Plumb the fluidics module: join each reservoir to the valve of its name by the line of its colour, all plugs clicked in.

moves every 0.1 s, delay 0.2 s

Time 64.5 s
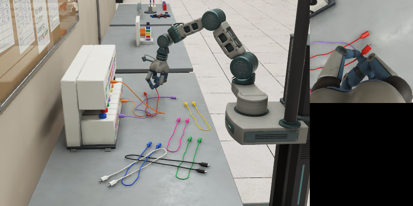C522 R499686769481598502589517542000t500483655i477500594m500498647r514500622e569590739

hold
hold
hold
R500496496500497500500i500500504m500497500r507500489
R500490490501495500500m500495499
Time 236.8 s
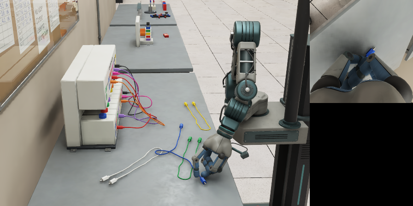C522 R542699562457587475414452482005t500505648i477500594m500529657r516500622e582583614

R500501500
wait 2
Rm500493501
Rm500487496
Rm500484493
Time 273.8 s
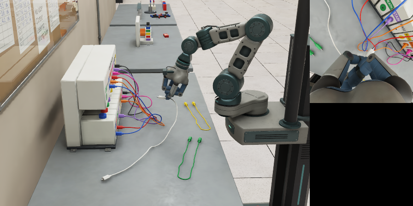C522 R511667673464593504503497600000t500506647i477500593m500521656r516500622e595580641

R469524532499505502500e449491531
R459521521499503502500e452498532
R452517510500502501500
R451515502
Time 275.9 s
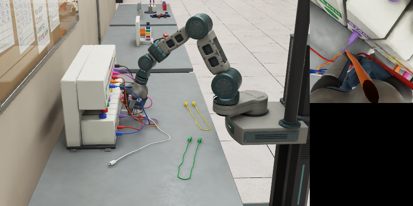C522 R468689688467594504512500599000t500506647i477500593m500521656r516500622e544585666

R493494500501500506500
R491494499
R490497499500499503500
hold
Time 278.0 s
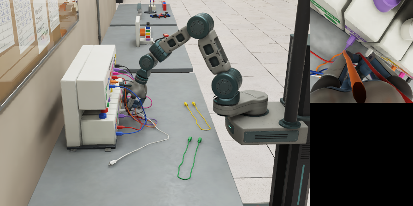C522 R466687688461592504512500599007t500504649i477500593m500530657r516500622e545584665

hold
R504495501
R509489501
R517486500m500500501
R526486500
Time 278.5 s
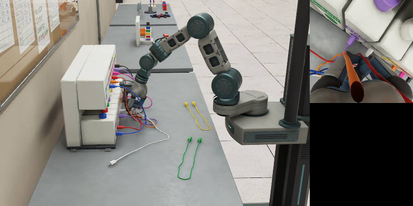C522 R467686688461592504512500599005t500505648i477500593m500529657r516500622e548583665

R538487501
R548488502
R552488501
R551486498501499499500
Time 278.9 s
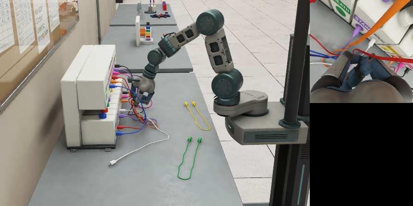C522 R480680688461592504512500599005t500505648i477500593m500529658r516500622e562578660

R547481490502497499500
R542476482503495499500e545500461
R531470473504493499500e544501461
R521467464506491499500
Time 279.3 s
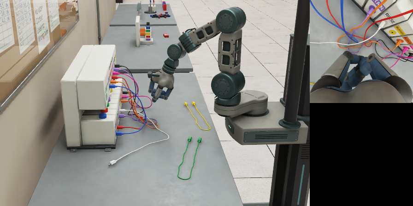C522 R501673686460592505509498600005t500505648i477500593m500529658r516500622e582576646

R512470458507490499500
R507475454507489499500
R501483449506489499500
R496491448506489500500
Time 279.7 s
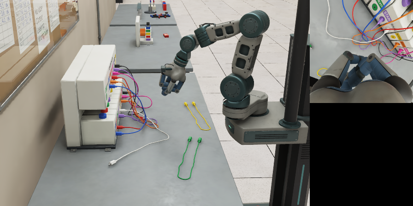C522 R510660670460591508496489599005t500505648i477500593m500529658r516500622e600578636

R491499447507489500500
R488504447507490500500
R487506447506490500500
R487506447506490500500
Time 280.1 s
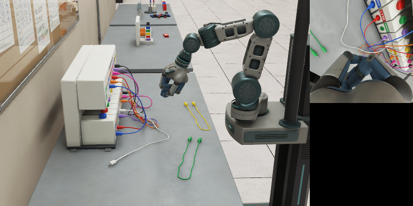C522 R507657647459590511479479596005t500505648i477500593m500529658r516500622e602576639

R488506447506490500500
R487507448506490499500
R484508450507490499500
R481510451507489500500
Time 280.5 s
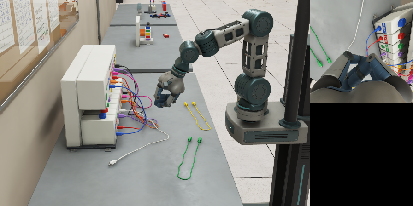C522 R502660624458590513466471589005t500505648i477500593m500529658r516500622e591576634

R476514455507489500500e469513469
R470518461507489500500
R465523468507489500500
R460526475506489500500
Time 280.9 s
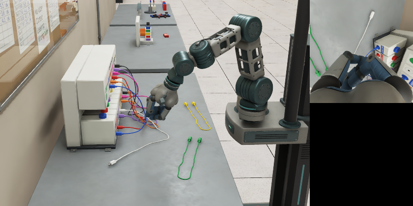C522 R492665604457589516452462579005t500505648i477500593m500529658r516500622e577582621

R457527481506490499500
R457528484506490499500
R462529487505491500500
R470528491504493500500
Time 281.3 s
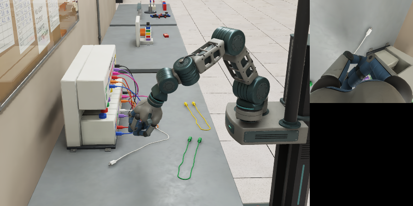C522 R475676593456588519440456566005t500505648i477500593m500529658r516500622e558593611

R482523496
R493517500
R499509501
R500504501
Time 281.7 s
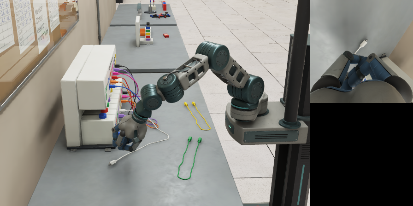C522 R465687589455587520435453559005t500505648i477500593m500529658r516500622e550602607

hold
hold
hold
hold
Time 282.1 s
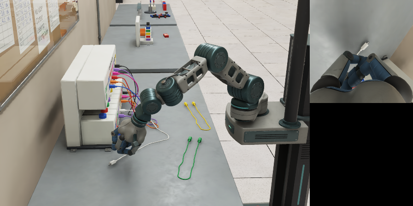C522 R465689590455587520435453559005t500505648i477500593m500529658r516500622e549602607

R500505500r507500487
R500510501500499500500
R499516501
R500520501
R500519500
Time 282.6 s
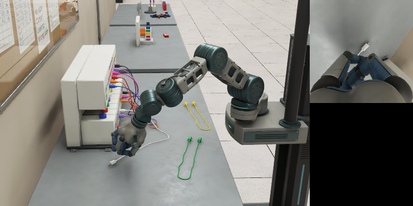C522 R465692590455587519434453559005t500505648i477500593m500529658r516500622e548603607

R500514500
R500509500
R500506500
hold
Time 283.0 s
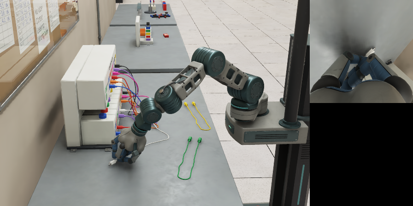C522 R465699590455587519434453559005t500505648i477500593m500529658r516500622e547606606

hold
hold
Rm500493501
Rm500484493
Rm500484493
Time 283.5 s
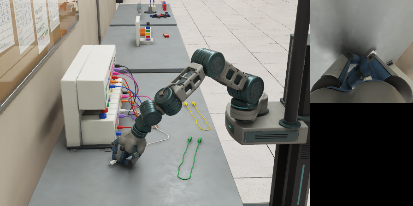C522 R465700590455587519434453559003t500506647i477500593m500528658r516500622e547606606

Rm500484493
Rm500484492
Rt500501500
Rt500502500
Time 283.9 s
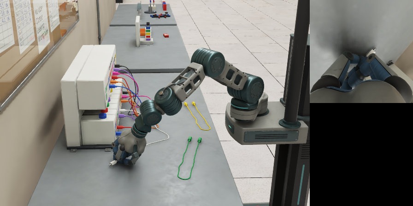C522 R464700590454587519435452559000t500505648i477500593m500521656r516500622e547606606

hold
Rt500503499
Rt500503498
hold
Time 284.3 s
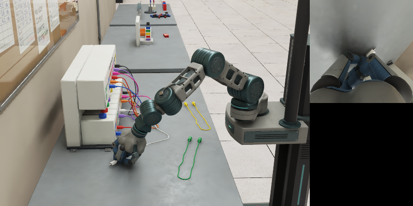C522 R464700590454587519435452559000t500506648i477500593m500521656r516500622e547606606

hold
R500497500
R500491500499501499500
R500485502496503496500t500500499
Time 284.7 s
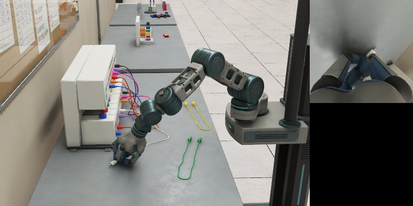C522 R465700590455587519434453559000t500506648i477500593m500520656r516500622e547606606

R500482505494506492500
R499483507492508490500t500501498
R499485505491509489500t500502498
R500485506492510489500t500504498
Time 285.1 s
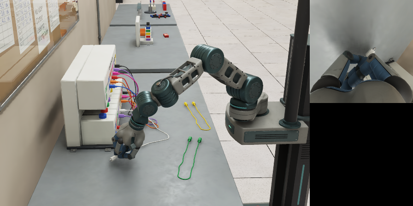C522 R465693591464592515435464567000t500504648i477500593m500519656r516500622e545602610

R500485506492509489500t500505498
R500488505494507491500t500507498
R500492504496505493500t500507497
R500497501498503496500t500507496
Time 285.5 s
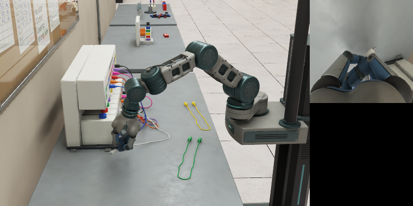C522 R465687593480598508441481578000t500505648i477500593m500520656r516500622e540602616

hold
Rt500506495
Rt500506494
Rt500505493
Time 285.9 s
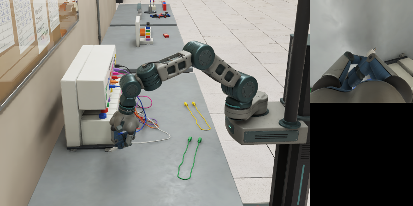C522 R465686593483598507442484580000t500506648i477500593m500521656r516500622e539602617

Rt500505492
hold
hold
Rt500507496
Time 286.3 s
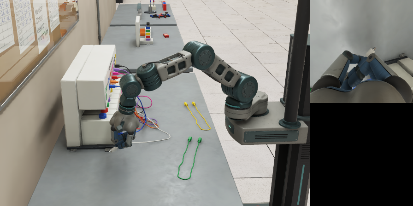C522 R465686593483598507442484580000t500504646i477500593m500520655r516500622e539602617

R500499500t500509497r508500484
R502496501500501500500t500510498
R505491502499502500500t500510498
R511482503498504501500
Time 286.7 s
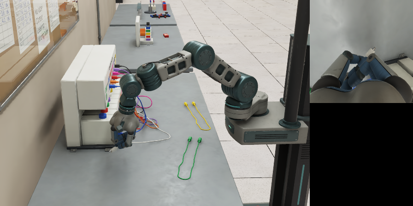C522 R466686594483598507443484580000t500507648i477500593m500522657r516500622e539602617

R517472505498507502500t500506497e524482504
R522463507498509502500t500505496
R525458507497511502500
R523456513497512503500
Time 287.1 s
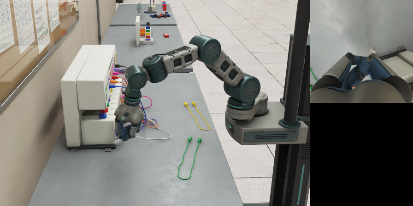C522 R472675595481598506451486586000t500508649i477500593m500523658r516500621e548594619

R520457519497513503500t500505496
R514461527496514503500
R507466536496514502500
R499473543496513502500
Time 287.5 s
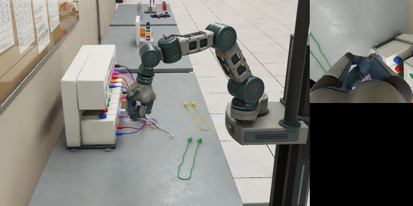C522 R481656603477597504469489594000t500508648i477500593m500523657r516500621e562584626

R493480546496512502500
R488486549496512502500
R486489549496512502500
R485491547496511502500
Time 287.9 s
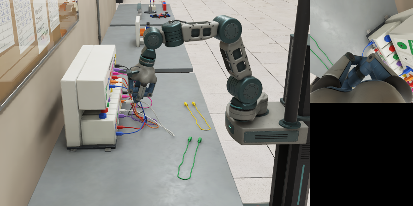C522 R479647622474597502487494599000t500508648i477500593m500523657r516500621e566580635

R485492544496509502500
R482500532497507501500
R477509517
R478511505500501500500
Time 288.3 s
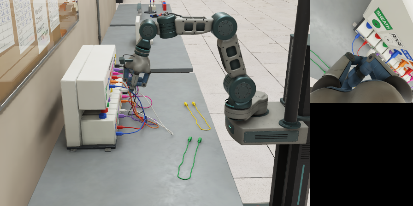C522 R472644640472596501501500600000t500508648i477500593m500523657r516500621e562580643

R484508501
R491503500
R495500500500500501500
hold
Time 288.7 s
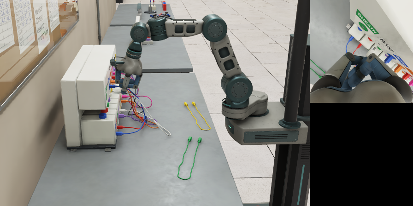C522 R465648642472596501502500600000t500508648i477500593m500523657r516500621e555582644

R500500500
hold
hold
R498499499500502498500
R496498498500504496500
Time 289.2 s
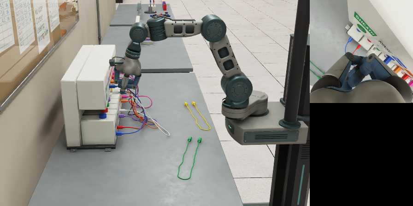C522 R464648642472596501502500600000t500508648i477500593m500523657r516500621e555582644

R494498499500505496500
R494498499500504497500
R494498500
R494499499
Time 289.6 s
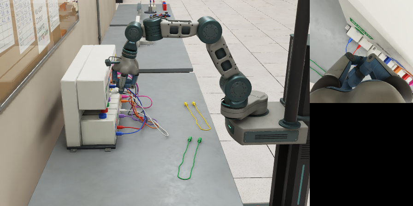C522 R462647641477597502508500600000t500508648i477500593m500523657r516500621e549584643

R495498499500500505500
R495497500500500508500e513497495
R493497500500500507500m500483491e508500496
R490499500m500483492
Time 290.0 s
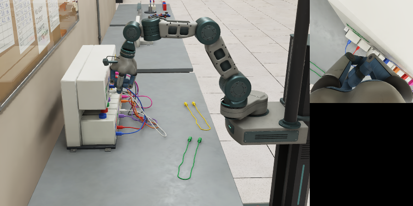C522 R461646641472596502509500600000t500508648i477500593m500523657r516500621e551584642

R488500501
R489500501m500484492
R491499500
R492499500501499502500
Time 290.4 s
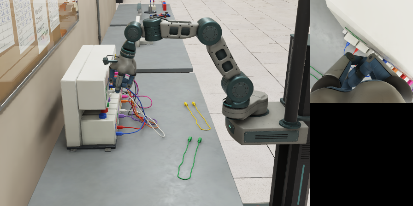C522 R459646641471596503510500600000t500508648i477500593m500523658r516500621e549585642

R494499501501496502500
R498499501502493502500
R500500501502494501500
R502499501501497501500
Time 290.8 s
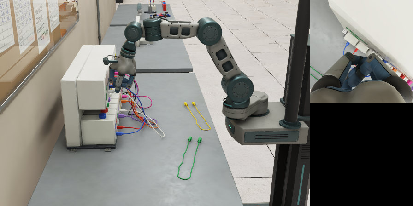C522 R459646641470595503505499600000t500508648i477500593m500523658r516500621e551585642

hold
hold
R500500500
hold
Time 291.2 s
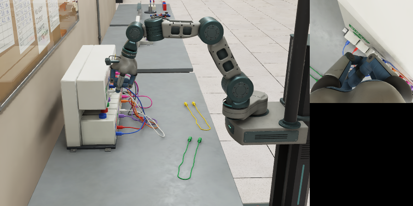C522 R460646641469595503503498600000t500508648i477500593m500523657r516500621e552584642

Rt500498499m500506500
Rt500497499m500509500
Rm500510499
Rm500505500
Rm500499500
hold
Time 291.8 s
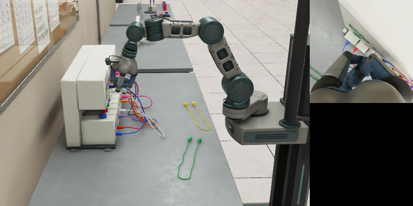C522 R460646641469595503503498600007t500505648i477500593m500531657r516500621e552584642

hold
hold
hold
hold
